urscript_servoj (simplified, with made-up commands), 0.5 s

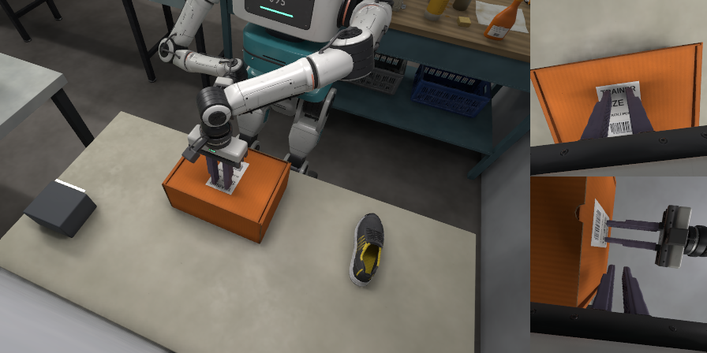R joints 27 28 -72 127 -42 -71 -16, 490 -25 178, 97 22 -10, 11 -2 99, 14. L joints 103 7 -114 58 -69 78 49, 581 59 142, 3 0 -100, 4 -100 0, 27. Torso joints 347. Base. Camera 939 330 835, -51 -21 -83, -44 90 4
right: servoj([0.4753, 0.4947, -1.2570, 2.2140, -0.7370, -1.2407, -0.2773])
right: rq_move(227)
left: servoj([1.7935, 0.1161, -1.9849, 1.0074, -1.1969, 1.3534, 0.8546])
left: rq_move(202)
set_torso([0.347])
set_base([0.000, 0.000, 0.0000])

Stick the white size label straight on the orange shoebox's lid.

right: servoj([0.3774, 0.4764, -1.1703, 2.1837, -0.9808, -1.5772, -0.2560])
right: rq_move(155)
left: servoj([1.8529, 0.1824, -2.0289, 1.2338, -1.1911, 1.2812, 0.9831])
